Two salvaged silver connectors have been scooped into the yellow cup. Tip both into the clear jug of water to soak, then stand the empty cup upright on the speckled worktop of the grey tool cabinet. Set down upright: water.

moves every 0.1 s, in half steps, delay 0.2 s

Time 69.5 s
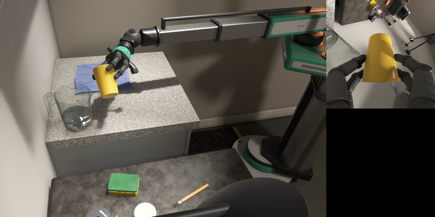C539 R463624439472517406572439467055t519464647i518535646m482537646r482462646e506613506

R531556540535506511500
R522556538537506510500
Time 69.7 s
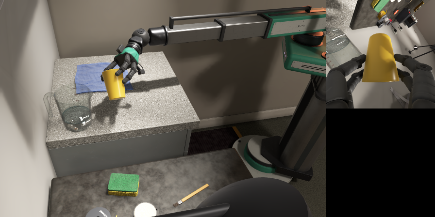C539 R467628442469525408574446461055t519464647i518535646m482537646r482462646e509613508

R516556534537506510500
R511554528536508508500
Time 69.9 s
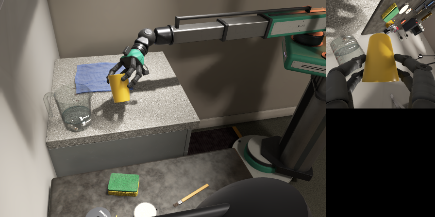C539 R471636448465537414576458451055t519464647i518535646m482537646r482462646e517613510

R506550524536508508500
R503544519535508506500
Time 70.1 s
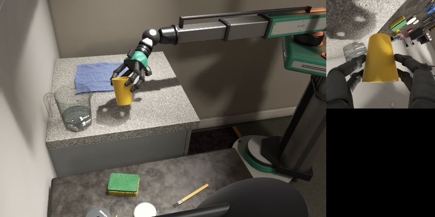C539 R472643452461547421576468444055t519464647i518535646m482537646r482462646e520613509

R504536512532508508500
R504526503527508508500
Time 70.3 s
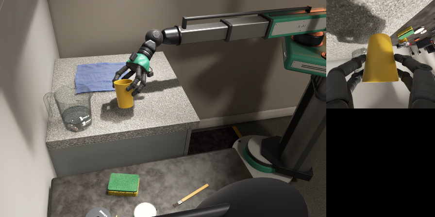C539 R473648455457556429575479438055t519464647i518535646m482537646r482462646e523613507

R504520495522508507500t500512497i501483497m501485498
R502516492518508504500
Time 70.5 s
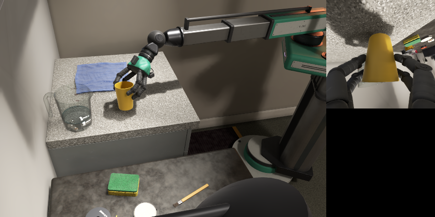C539 R473652456453562437574488434055t519464647i518535646m482537646r482462646e525613504

R502512492513506502500
R502508495509504500500
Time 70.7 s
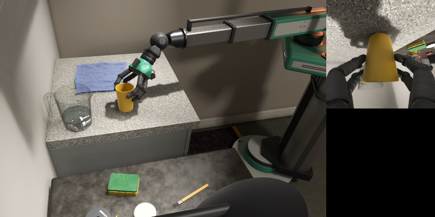C539 R473654455450565443572495431055t519464646i518535646m482537646r482462646e527613500

R500508496506504499500
R499504498504502498500
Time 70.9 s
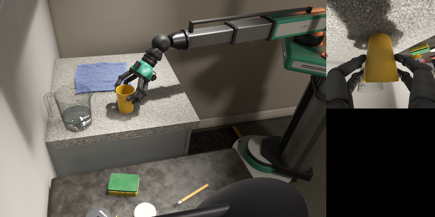C539 R473655455448567447570499429055t519464646i518535646m482537646r482462646e528613498

R499504498
hold
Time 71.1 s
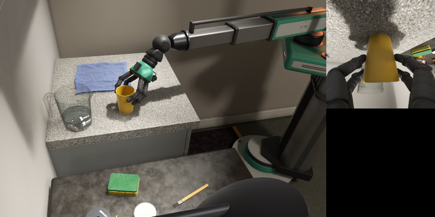C539 R473655455448568449570500428055t519464646i518535646m482537646r482463646e528613497

hold
Rt500506499i500491499m500492499r500508499
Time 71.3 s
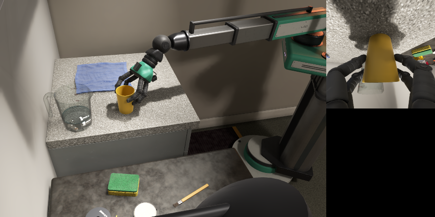C539 R473655455448568449569500428055t518464646i518535646m482537646r482463646e528613497

Rt501500500i500499500m500499500r500501500
Rt500499500i500501500m500501500r500499500
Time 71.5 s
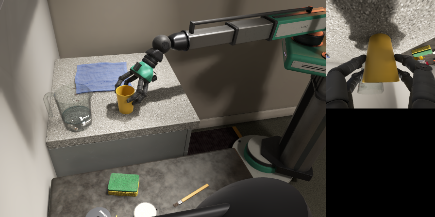C539 R473655455448568449569500428055t518464646i518535646m482537646r482463646e528613497

Rt500498500i500503500m500503500r500498500
Rt500496500i500504500m500504500r500497500
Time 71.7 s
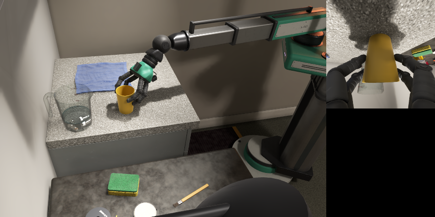C539 R474655455448568449569500428056t519464646i518536646m482538646r482462646e528613497

Rt500493500i500508500m500507500r500493500
Rm500505500r500495500
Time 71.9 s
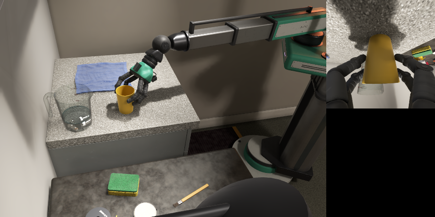C539 R473656454448569449570500428060t519462646i518538646m482540646r482460646e528613497

hold
hold
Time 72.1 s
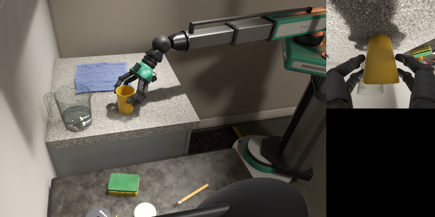C539 R473656454448569449570500428068t519458646i518542646m482543647r482457646e528613497

hold
R504500503t500492500i500508500m500508500r500492500
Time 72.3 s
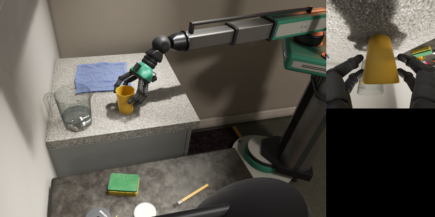C539 R473656454448569449570500428073t519456646i518544646m482545646r482455646e528613497

R509498509t500486500i500513500m500513500r500487500
R523496522498500501500
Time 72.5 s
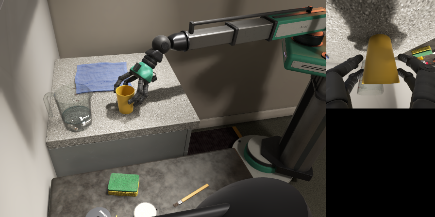C539 R473656454448569449570500428074t519455646i518545646m482545646r482455646e528613497

R538494537497500504500i500507500r500493500
R551492550496500505500
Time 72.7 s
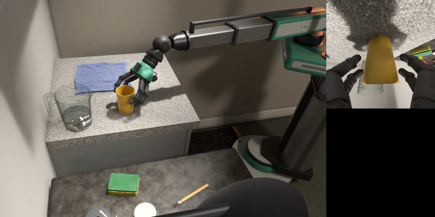C539 R475655456448569449570500428092t519445646i518554647m482554647r482446646e530613499

R563486559492500506500
R563484559491500509500m500501500
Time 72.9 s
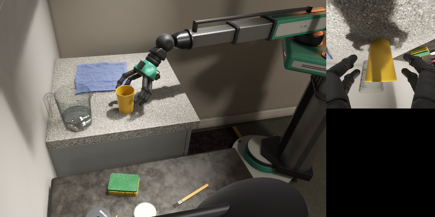C539 R480655460447567448570500428099t519442646i518558647m482557647r482442646e536613505

R554484550493500508500
R534488534494500506500
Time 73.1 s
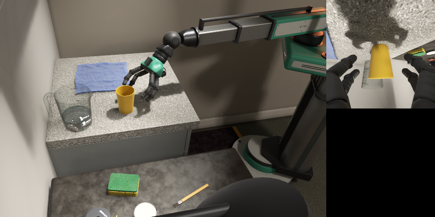C539 R485653465446565447570499428100t519442646i518558647m482557647r482442646e541613509

R515494515
hold
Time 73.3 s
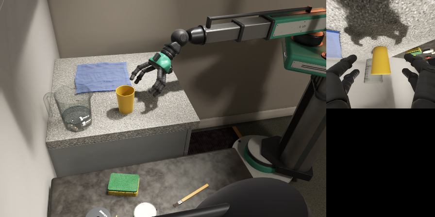C539 R492651472443561445570499428100t519442646i518558647m482558647r482442646e550614517

hold
hold
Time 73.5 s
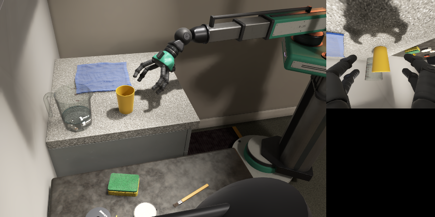C539 R493651473443560444570499428100t519442646i518558647m482558647r482442646e551614517

hold
hold
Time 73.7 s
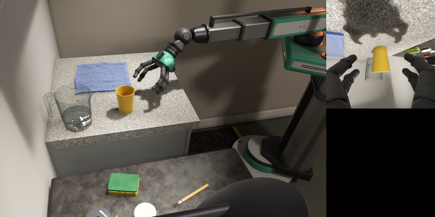C539 R493651473443560444570499428100t519442646i518558647m482558647r482442646e551614517

hold
hold
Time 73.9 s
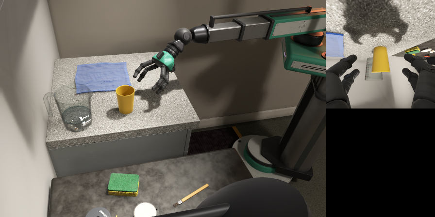C539 R493651473443560444570499428100t519442646i518558647m482558647r482442646e551614517

hold
hold
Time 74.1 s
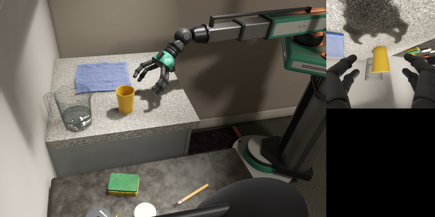C539 R493651473443561444570499428100t519442646i518558647m482558647r482442646e551614517

hold
hold
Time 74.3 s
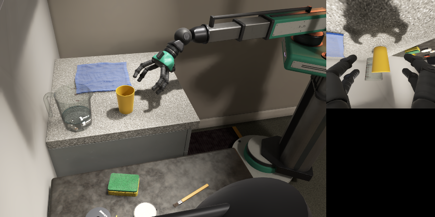C539 R493651473443561444570499428100t519442646i518558647m482558647r482442646e551614517

hold
hold
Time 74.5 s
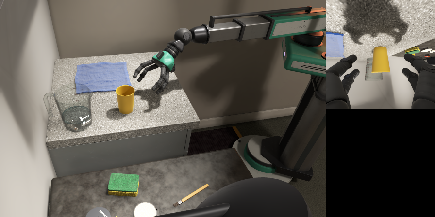C539 R493651473443561444570499428100t519442646i518558647m482558647r482442646e551614517

hold
hold
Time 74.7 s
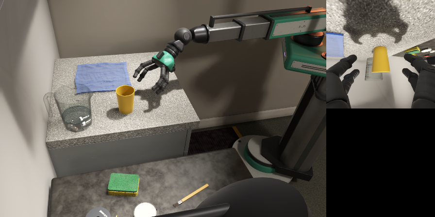C539 R493651473443561444570499428100t519442646i518558647m482558647r482442646e551614517

hold
hold
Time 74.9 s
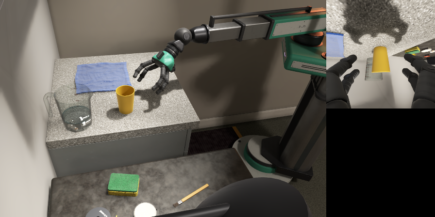C539 R493651473443561444570499428100t519442646i518558647m482558647r482442646e551614517

done
